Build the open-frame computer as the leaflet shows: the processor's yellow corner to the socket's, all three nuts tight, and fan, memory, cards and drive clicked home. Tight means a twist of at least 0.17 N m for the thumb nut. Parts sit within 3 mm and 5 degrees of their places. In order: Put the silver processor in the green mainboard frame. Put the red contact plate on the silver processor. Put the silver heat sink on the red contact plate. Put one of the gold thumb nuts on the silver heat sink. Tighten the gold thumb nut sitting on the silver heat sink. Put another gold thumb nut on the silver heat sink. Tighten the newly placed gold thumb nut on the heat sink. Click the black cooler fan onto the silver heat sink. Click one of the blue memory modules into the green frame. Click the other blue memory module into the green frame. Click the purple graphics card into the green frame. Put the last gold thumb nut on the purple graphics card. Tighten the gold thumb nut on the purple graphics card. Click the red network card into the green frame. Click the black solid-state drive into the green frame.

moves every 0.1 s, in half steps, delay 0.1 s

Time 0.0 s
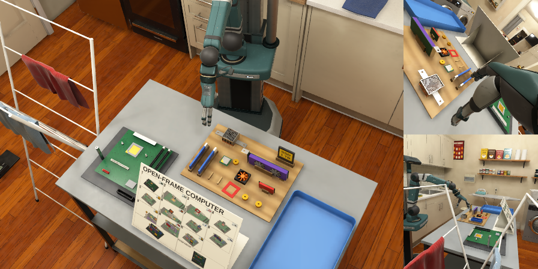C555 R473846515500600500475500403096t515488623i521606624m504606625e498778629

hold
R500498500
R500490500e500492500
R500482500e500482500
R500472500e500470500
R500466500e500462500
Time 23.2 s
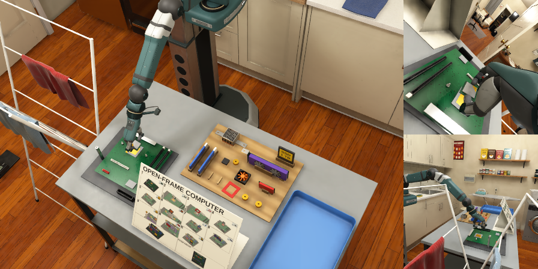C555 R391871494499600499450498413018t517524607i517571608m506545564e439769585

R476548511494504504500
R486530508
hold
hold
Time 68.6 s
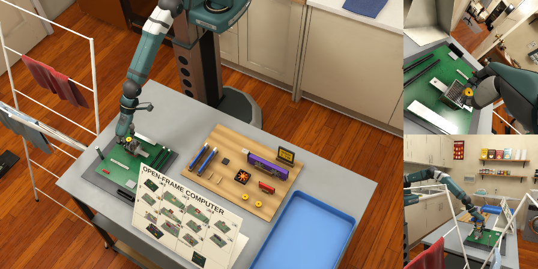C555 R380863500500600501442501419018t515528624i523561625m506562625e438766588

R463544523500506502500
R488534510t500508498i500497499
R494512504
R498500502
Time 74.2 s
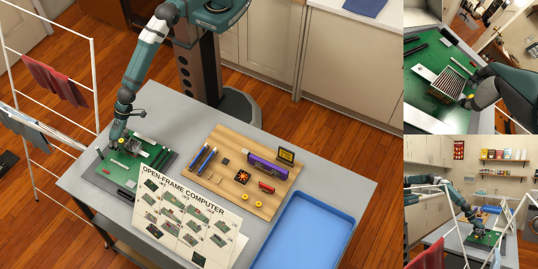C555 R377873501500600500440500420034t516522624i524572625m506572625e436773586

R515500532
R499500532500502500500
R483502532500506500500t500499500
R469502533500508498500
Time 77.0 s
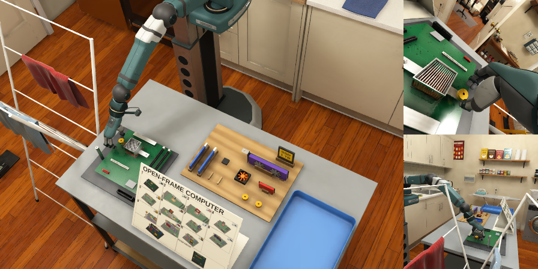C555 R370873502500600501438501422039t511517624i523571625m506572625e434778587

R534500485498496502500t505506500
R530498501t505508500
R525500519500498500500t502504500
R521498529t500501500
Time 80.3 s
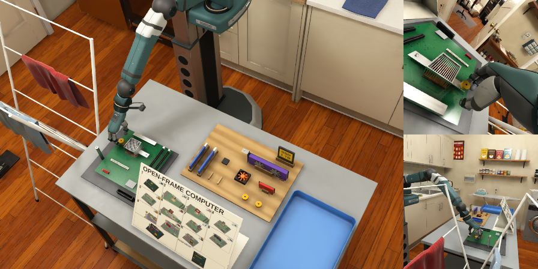C555 R371873509500600500436500423033t515522625i524575626m506564623e433771589

R491500458i500498500m500508502
R509500462500496500500i500501500
R519500471500494500500
R529498477t504503500
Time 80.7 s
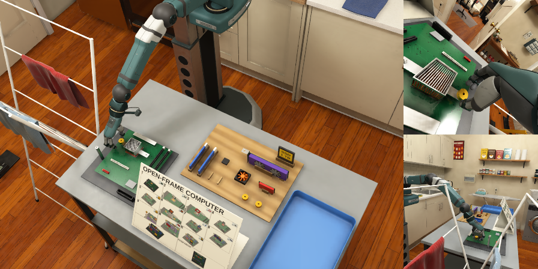C555 R371873502501600501438501421040t510516625i524572625m506571625e434778587

R532498485498496502500t506506499
R530498501t506508499
R525500519500498500500t502504499
R521498529t499500500
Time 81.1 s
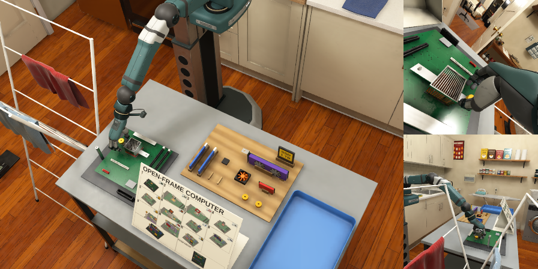C555 R377873501500600500440500420034t517523624i524572625m506572625e436773586

R517500532
R501500532500504500500
R483502532500506500500
R469502531502508498500m500493499
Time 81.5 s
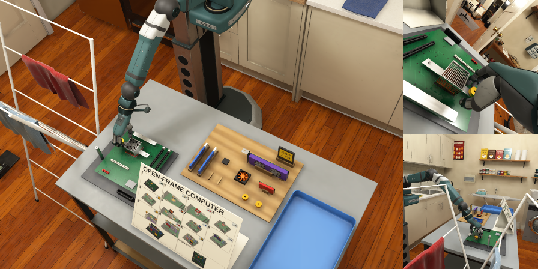C555 R378873506499600500439499421039t515522624i524572625m507580627e436767588

R463504527502508498500m499489498
R460504513m499488497
R464502493i498492499m500494498
R477500471500500500500i499493499m500501500
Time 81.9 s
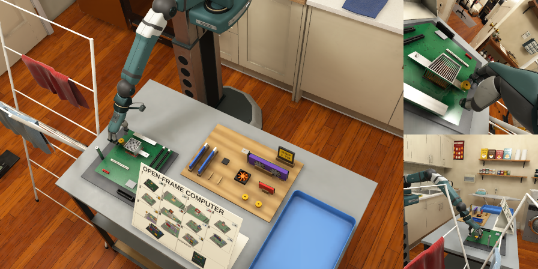C555 R371873508500600500436500423034t515522624i524573625m506569624e433771589

R493500458500496500500i500498500m500503501
R509500462i500501500
R519500471500494500500
R527500479t504503500
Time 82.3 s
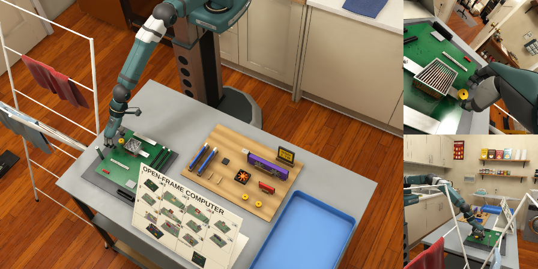C555 R371873502501600501438501421040t510516624i524572625m506572625e434778587

R532500485498496502500t506506500
R530498501t505508500
R527500519500498500500t502504500
R521498529t499500500
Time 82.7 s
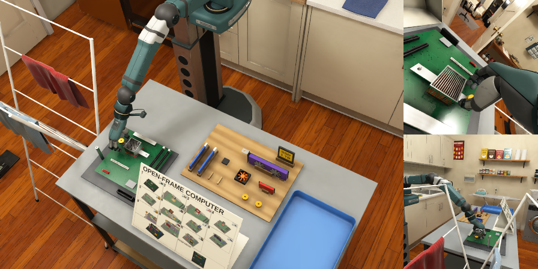C555 R377873501500600500440500420034t516523624i524572625m506572625e436773586

R515500532
R499500532500504500500
R485500532500506500500
R471502531500508498500m499493499
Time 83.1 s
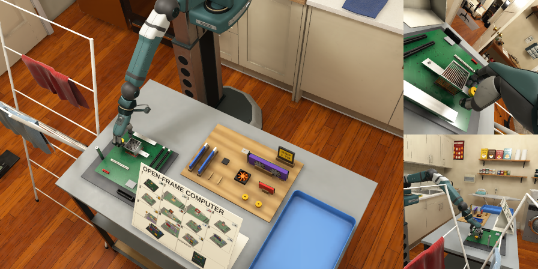C555 R378873506499600500439499421039t515522624i524572625m507580626e436767588

R463502527502508498500m499488498
R460502513m499488498
R462502495i498492499
R477502471500500500500i499493500m500501500
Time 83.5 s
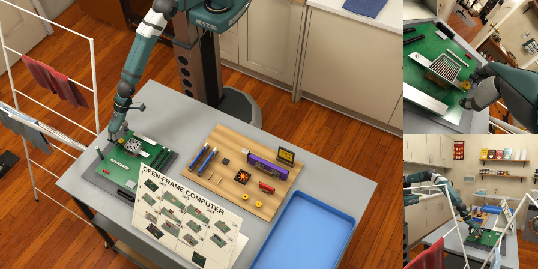C555 R372873509500600500436500423036t515521624i524575625m506570625e433771589

R491500458500498500500i500498500
R509500460500496500500i500501500m500503500
R519500471500494502500
R529500479498494502500
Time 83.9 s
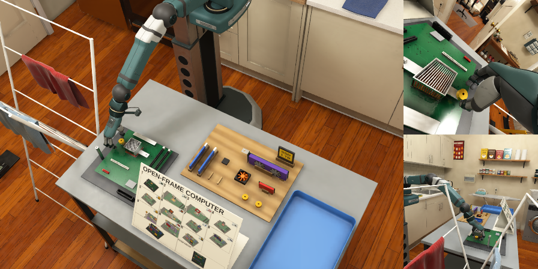C555 R371873502500600501438501421041t510516624i524572625m506572625e434778587

R532500485498496500500t506506499
R530500501t506508499
R524498517500498500500t502504500
R521498529t500500501
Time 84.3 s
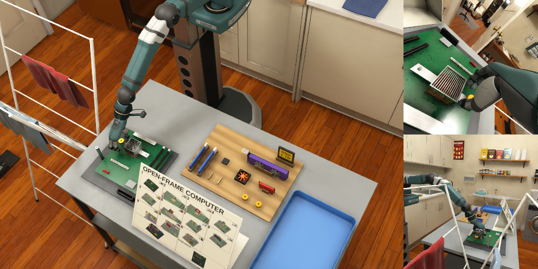C555 R376873500500600500440500420035t516522624i524572625m506572625e436773586

R517500534500502500500
R501500532t499499500
R483500530500506500500m500497500
R469502531502506498500m499492499
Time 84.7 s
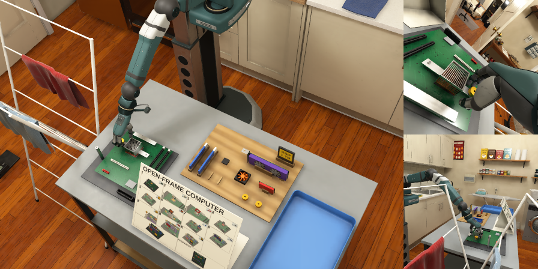C555 R378873506499600500439499420040t516521625i524572625m507580626e436767588

R463502527502508498500m499488498
R460502513i499495500m499488498
R464502493i498491500m500495499
R477502471500500500500i499493499m500501500
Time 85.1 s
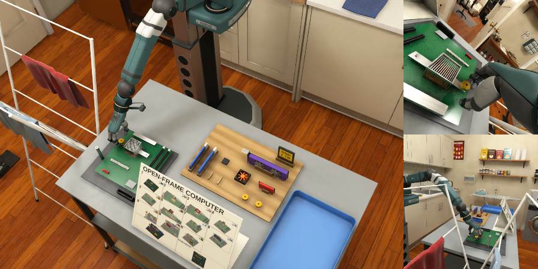C555 R371873509500600500436500423035t515522624i524574626m506569625e433771589

R493500458500498500500i500499500m500503501
R509500462500496500500i500501500
R519500471500494502500i500502500
R527500479498494502500m500501500
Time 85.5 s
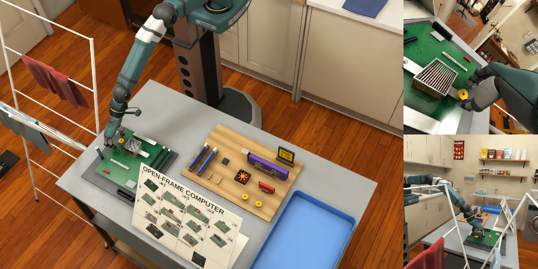C555 R371873502500600501438501421040t511516624i524572625m506572626e434778587

R532500485498496500500t505506500
R530498501t505508499
R524498517500498500500t502504500
R521498529t500501500
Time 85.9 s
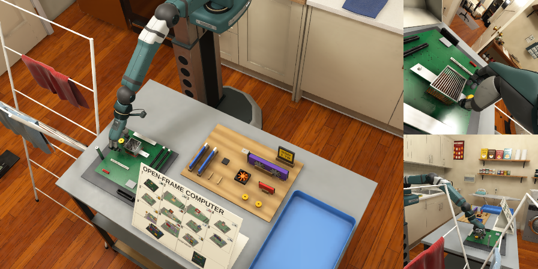C555 R377873501500600500440500420035t516523624i524572625m506572626e436773586

R517500534500502500500t499499500
R501500532
R483500530500506500500m500497499
R469502531502506498500m499492498
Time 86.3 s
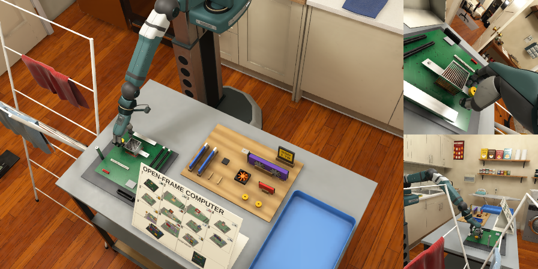C555 R378873506499600500439499420039t515522624i524572625m507580627e436767588

R463502527502508498500m499488497
R460502513i499496500m499488497
R464502493i498492499m500495499
R477502471500500500500i499492499m500501501
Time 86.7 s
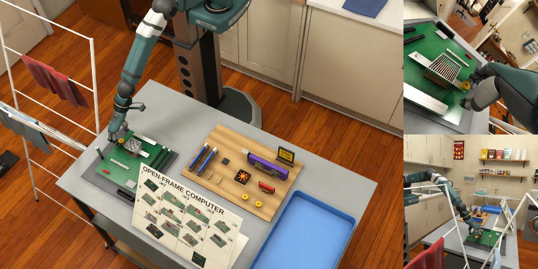C555 R371873508500600500436500423034t515522624i524573625m506569624e433771589

R491500458500498500500i500498500m500503501
R509500462500496500500i500501500
R519500471500494502500
R529500479498494502500i500501500
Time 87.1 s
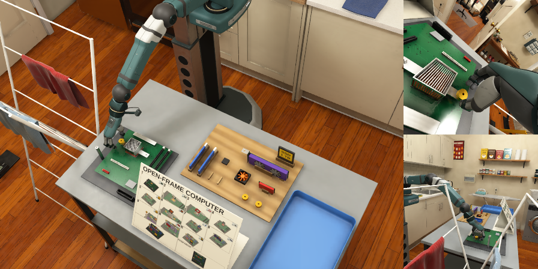C555 R370873502501600501438501422039t511517624i524571625m506572625e434778587

R534500485498496500500t506506500
R530498501500498500500t505508500
R524498517t502503500
R521498529t499500500
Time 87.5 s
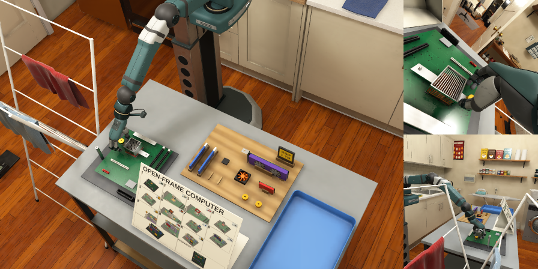C555 R377873501500600500440500420034t516522624i524572625m506572625e436773586

R517500532t499499500
R511500522
hold
Rm500494499
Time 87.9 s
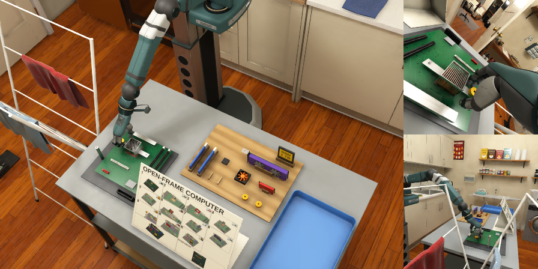C555 R379873505500600500440500420038t515522624i524572625m507578626e437768587

Rm500492499
R498502506m499491498
R490502514500504498500m499490498
R479502525500506498500m499489498
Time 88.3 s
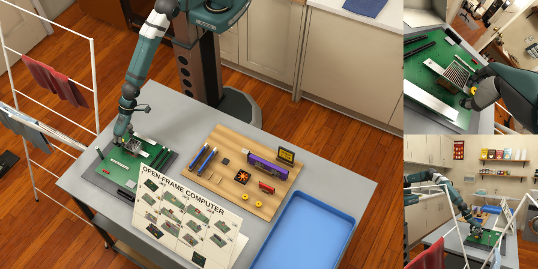C555 R379873505499600500440500420038t515522624i524572625m507578626e436768588

R467502531500508500500m499487497
R461502531m498485496
R462502515502506498500m498484496
R466502493i498492499m499493498
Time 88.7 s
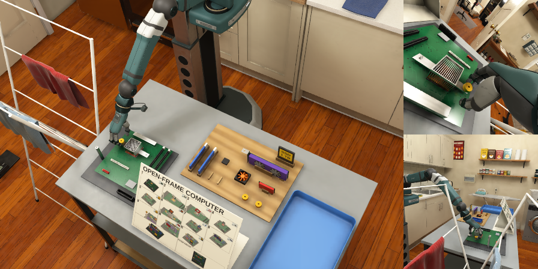C555 R373873509499600500437499422036t515522624i525578626m506568624e434769589

R477502471500500500500i499493499m500504501
R491500458500496500500i500498500m501508502
R509500462500496500500i500501500m501507502
R519500471500496500500
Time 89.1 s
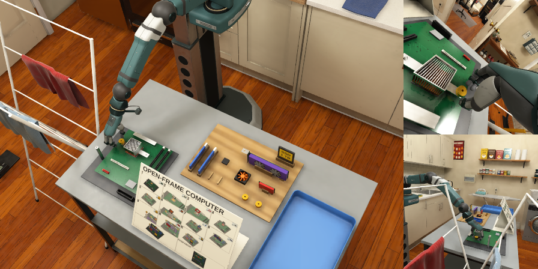C555 R370873503500600501437501422036t514520624i524571625m506570624e433777587

R529500479498494500500
R532500485t505506500
R530500501t505508499
R524498517500498500500t502503499
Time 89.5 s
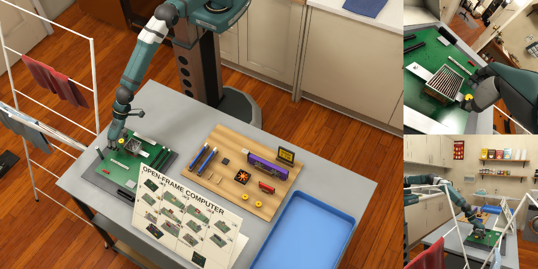C555 R375873500500600500440500420036t515520624i524572625m506572625e436775586

R521498529t500501500
R515500534500500500500t499499500
R501500532500504500500
R485500530500506500500
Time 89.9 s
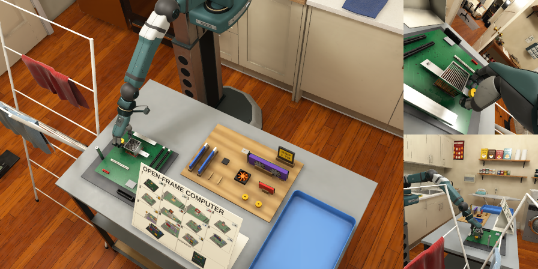C555 R379873505500600500440499420038t515522624i524572625m508579626e436768588

R469502531502506498500m499493499
R461502527502508498500m498488498
R460502513i499496500m499487497
R464502495i498492500
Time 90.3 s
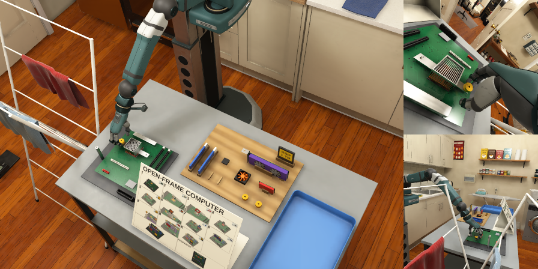C555 R373873509500600500437500423038t515522624i525579626m506572625e434769589

R477502471500500500500i498493499m500501500
R491500458500496500500i500499500m500504501
R507500460
R519498471498494502500
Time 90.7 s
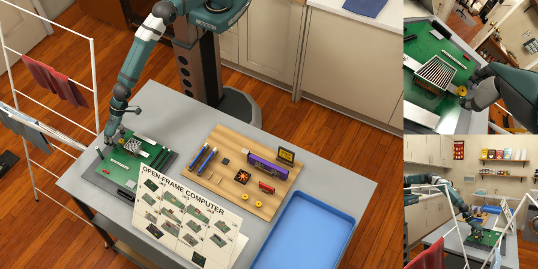C555 R370873503501600501437501422038t512518624i524571625m506572625e433777587

R529500479498494502500t503503500i500501500
R534500485t507506500
R530500501500498500500t507508500
R524498517t503504500
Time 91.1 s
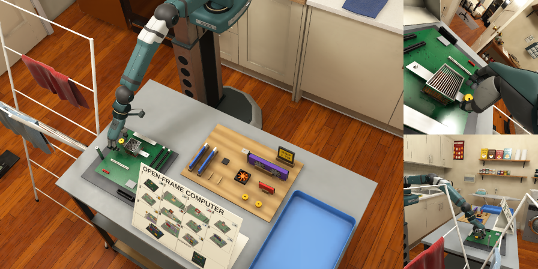C555 R375873499500600500440500420037t515520624i524572625m506572625e436775586

R521498529t500501500
R517500534500502500500t499499500
R501500532500504500500
R483500530502506498500t499499500
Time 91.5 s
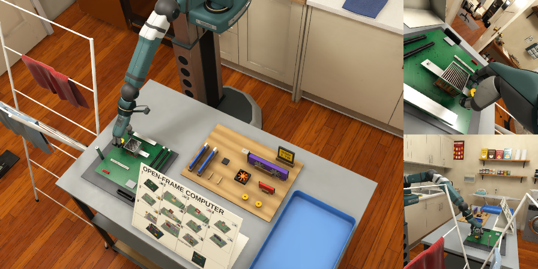C555 R379873505499600499440499420039t516522624i524572625m507579626e437768588

R467502531502506498500m499492499
R461502527500508500500m498488498
R458502515500506500500m498487498
R460502499i497493499m499492498
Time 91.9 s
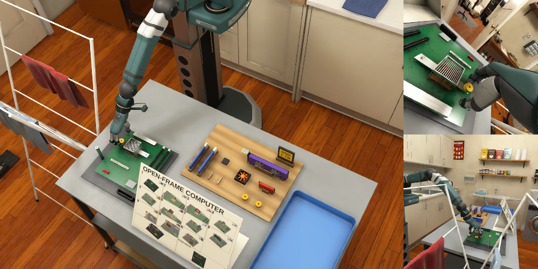C555 R372873509500600500436500423037t515521624i525577626m506571625e434769589

R476502493i498493499m500501500
R492500492i500498500
Ri501501500m501504501
hold
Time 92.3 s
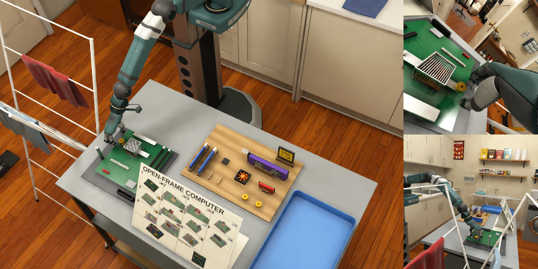C555 R369873507500600500436500423035t515521624i524571625m506571625e433772589

Ri500501500m501500500
R504500498502492504500t500509499i499496500m500495499
R508500496506484510500t500503500i500497500m500497500
R512500494508478514500t501512498i500495499m499494499
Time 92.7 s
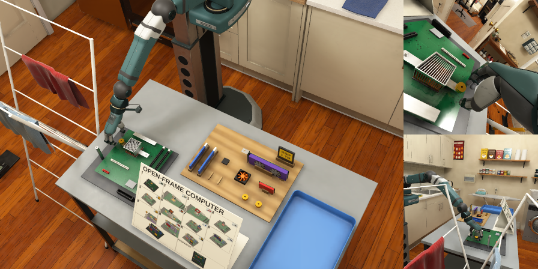C555 R370873507498600501439500421029t515525624i523570625m507570625e433772589

R514500492508474516500t500498500i500501500m500501500
R516500492508472518500i500501501
R516500492508472518500i500501501m500502501
R516502494508472518500
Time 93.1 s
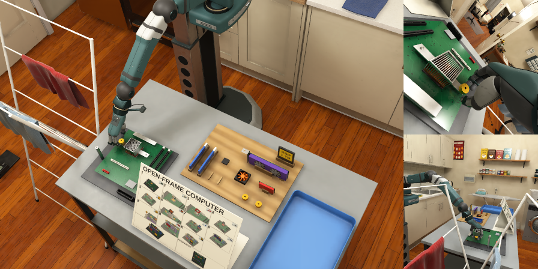C555 R372873506486599506455498411029t515526624i524570626m506569625e435771588

R514502494508474516500t500499501
R512500494508480514500
R510498496506484510500
hold
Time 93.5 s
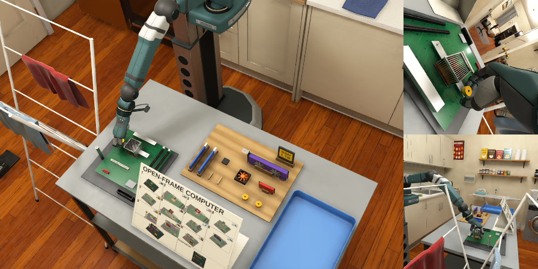C555 R374873505473596508471500404030t515524625i524569626m506569625e436770587

R502500500
R500500500500500500500
Rt500506500i500494500m500495500
hold
Rt500506500i500494500m500497500
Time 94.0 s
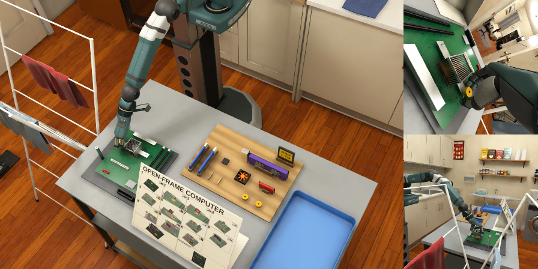C555 R375873505473596508472500404025t515527625i524566626m506567626e436770587

Rt500505500i500498500m500500499
Rt500505499
Rt500507498i499494498m500495498
Rt502522491i498485495m500486495
Rt504536482i497478491m499479491
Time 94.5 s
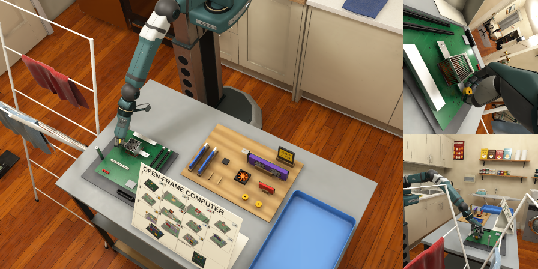C555 R375873505473596508472500404017t515533624i524563626m507566625e436770587

R500500500498504496500t505540478i496477490m499478489
R498498500496514490500m499478490
R494498502494524484500i496481492
R492498502491530480500
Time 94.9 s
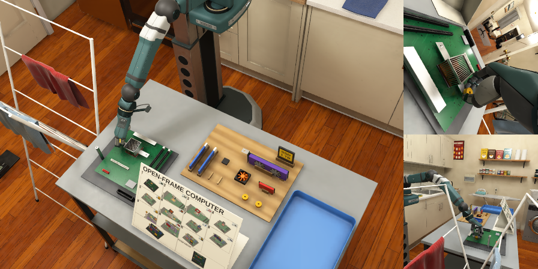C555 R375873504479598508464500407014t513534624i522560625m509566625e436771587

R492498502489532478500t508539478m496477489
R492498504489534478500
R492498504487534478500
R492498506485536480500
